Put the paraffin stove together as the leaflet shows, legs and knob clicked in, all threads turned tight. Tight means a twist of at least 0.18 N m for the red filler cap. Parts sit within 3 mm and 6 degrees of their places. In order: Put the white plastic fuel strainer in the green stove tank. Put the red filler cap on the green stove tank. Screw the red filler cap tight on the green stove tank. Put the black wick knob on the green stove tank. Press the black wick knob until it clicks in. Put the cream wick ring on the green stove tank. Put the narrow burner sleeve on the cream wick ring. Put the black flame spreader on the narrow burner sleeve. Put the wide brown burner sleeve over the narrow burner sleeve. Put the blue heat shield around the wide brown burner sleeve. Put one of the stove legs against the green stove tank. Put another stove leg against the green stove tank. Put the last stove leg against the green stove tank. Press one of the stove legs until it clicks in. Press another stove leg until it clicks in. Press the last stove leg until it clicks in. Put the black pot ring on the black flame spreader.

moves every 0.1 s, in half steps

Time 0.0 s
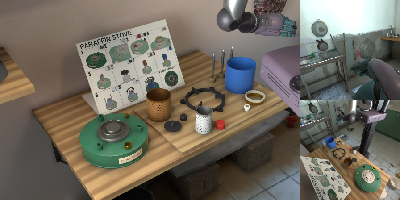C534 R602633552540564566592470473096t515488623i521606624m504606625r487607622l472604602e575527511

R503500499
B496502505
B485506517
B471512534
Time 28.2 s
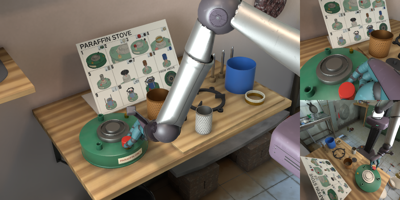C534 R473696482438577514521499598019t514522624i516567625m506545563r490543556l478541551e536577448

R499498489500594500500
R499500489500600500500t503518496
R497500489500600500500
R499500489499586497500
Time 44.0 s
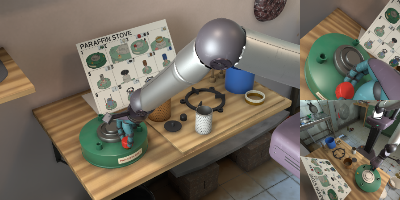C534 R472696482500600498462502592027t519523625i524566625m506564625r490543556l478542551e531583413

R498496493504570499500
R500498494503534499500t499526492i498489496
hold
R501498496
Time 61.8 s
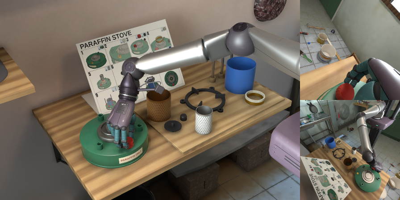C534 R472696481500600500460500408034t515516624i524565625m506565625r490540566l478539559e563617499

Ri500495500m500495500
Ri500499500m500495500
Rt500503500i500498500m501500500
Rt501517497i499492497m500494497r500500499l501501499
Rt502531493i498485495m499488494r500500497l501501498
Rt503534490i497483493m499484492l501500497
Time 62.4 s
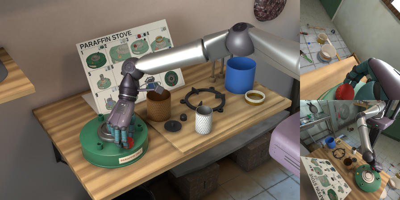C534 R472696481500600500460500408029t515519624i524562625m506563625r490540565l479539558e563617498

Ri497483493r500500497l500500497
R503498499500512500500t504535489i497480493m499482492r500500497
R502498501500534500500r500500497l500501498
R502498501500564500500i496481493r500500497l501501498
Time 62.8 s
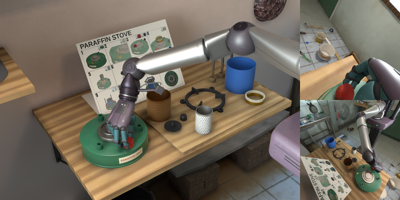C534 R471696481500600500457500410027t515519624i525561625m505561625r490540561l479540555e564617499

R502498501500594500500t504538487i495481492r500500497l501501498
R502500501499614502500t506540485i495480491m501483491l500501498
R503500499499622502500i495480491r500501498l500500498
R505502497499620502500m500482491l500501498
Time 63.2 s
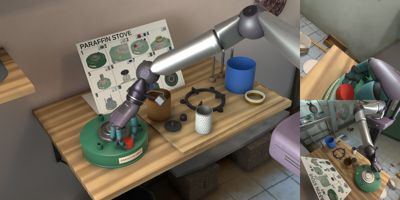C534 R471696481501600501415501448026t512520624i527560625m507562625r490540558l479541552e570603503

R508502496499610502500t509540486l500501499
R508502496499602502500t511540485i495481492r499501499
R507502498499596502500
R507500498500594500500t515539485m498480490r500501499
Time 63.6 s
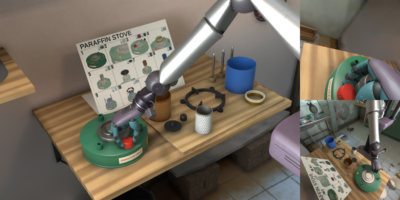C534 R471697481500600499400500503025t507521623i526559625m507563625r490541557l478542551e555577482

R506500500500594500500t511538486i494482493m498480491r500502499
R506500500503598499500
R506500500503602499500
R504498499503602499500t509537487i496478491
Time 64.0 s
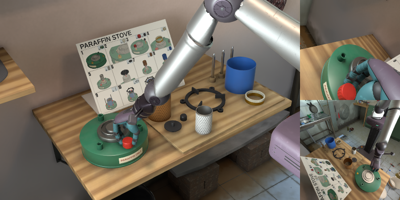C534 R471697482500600499415501553026t510522623i524563626m502563625r490543556l478542551e538571445

R504498495503578499500
hold
R503498492503520499500t505537486i497477490m503481491
hold
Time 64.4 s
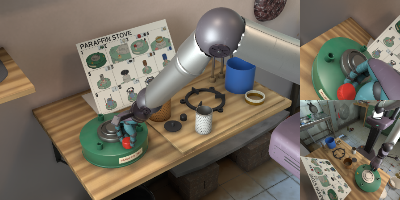C534 R471696482499600499437500578026t511522624i523563626m503563625r490543556l478542551e532578421

hold
hold
R504502495501512498500
R504504495501526498500
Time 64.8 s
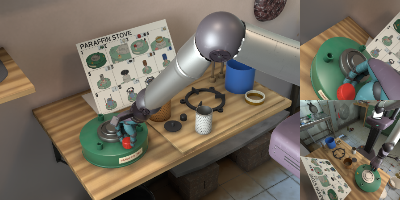C534 R471696482499600500439499579026t509522623i524562626m505564626r490543556l478542551e532579419

R504506495499536497500t506537487i496479491m500480490
R504508495499542497500
R504508495499542497500
R504506495501540498500
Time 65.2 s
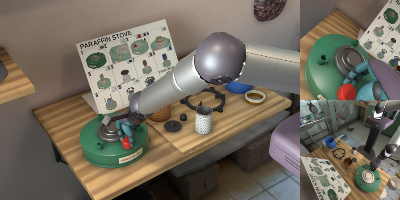C534 R471697482499600500457499590025t506522623i524561625m507564626r490543556l478542551e530587409

R504506493499536497500t510537487i496481493m498479490
R504506493499534497500
R504506493499532497500
R506506494499532497500
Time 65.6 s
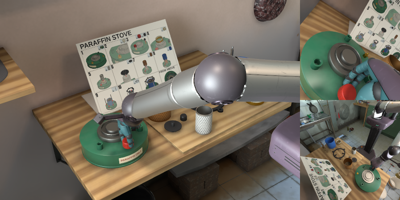C534 R471697482499600500475499597025t506522623i524560626m503563625r490543556l478542551e530594402

R506506494499532497500
R506506494499532497500
R506506494499532497500
R504506493499532497500
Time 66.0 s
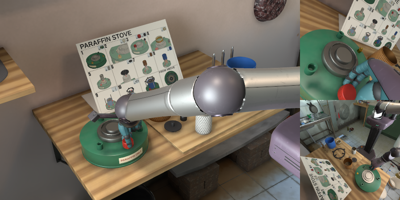C534 R471697483499600501493499600025t506522623i524561626m503563625r490543556l478542551e530599400

R504506493499532497500
R504506493499530497500t511537487m502480491
R505506491499522497500
R505506491
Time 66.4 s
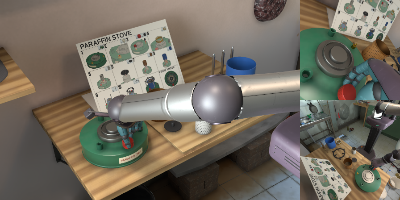C534 R471697483499600501509499600025t505522623i524560626m505564626r490543556l478542551e529603400

hold
Rt513537487m500479489
hold
hold
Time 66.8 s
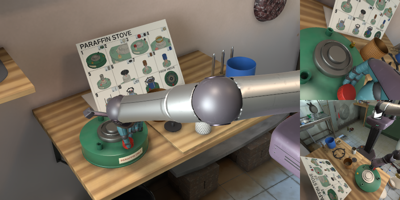C534 R472697483499600501512499599025t506522623i525560626m509564625r490543556l478542551e529604400

R503498499500500500500t513537487i496482492m497478489
hold
hold
Rt513538486i496484493m495477488
R503498499500500500500
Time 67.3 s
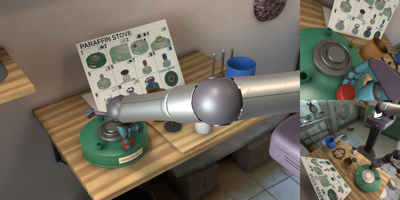C534 R472697483499600501512499599025t506521623i527559625m512563625r490543556l478542551e529604400

hold
Rt514538486i495486494m493476487
hold
Rt514537488i495487495
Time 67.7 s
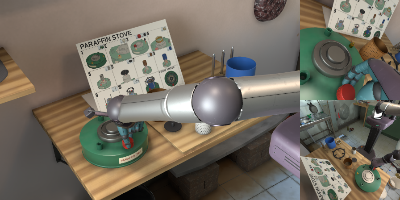C534 R472697483499600501512499599025t507521623i527559625m508563625r490543556l478542551e529604400

Rt507519496i497494498m498489495
Rt499500500i501500500m502500500
Rt500498500i501502500m503502500
Rt500497500i501504500m503504500
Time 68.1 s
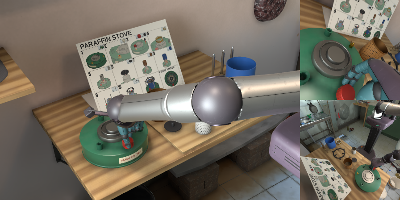C534 R472696483499600501512499599029t506518623i527560625m510565626r490543556l478542551e529604400

Rt504492500i501515500m501512500r500498502l500499502
Rt507492500i499516500m498514499r500497504l501498503
Rt507498501i498511500m497508500r500497504l501497504
Rt505503501i497504500m497502500r500499506l500499505
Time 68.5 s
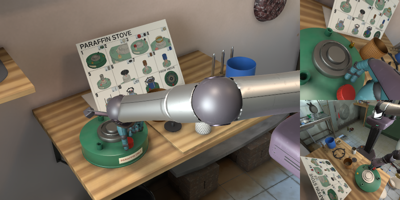C534 R472696483499600501512499599050t513512624i526577625m508578625r490540560l479539555e529604400

R503502492498500499500t503505500i497501500m498499500
R501506485494498498500i498500500r500501503l500500503
R499506483495472496500t501502500m499500500r500500502
R500504487497434497500r500500502l501500501
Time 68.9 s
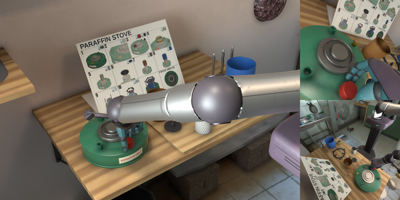C534 R472697482500600500509500600046t515516624i524577625m507577625r490540564l478539558e529603400

R503500492499400497500l500500501
R503500497498380499500l500500501
R505500497500374500500
R501498496501376503500
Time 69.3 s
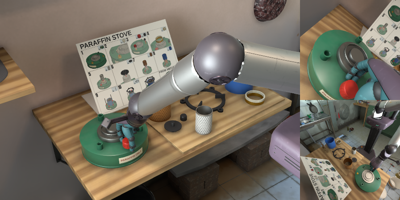C534 R472699481503600498453503588045t515517624i524577625m506577625r490540566l478539560e530586411

R498494493501382504500
R494494492499386504500
R492494491499390504500
R491490495497394503500m501503501
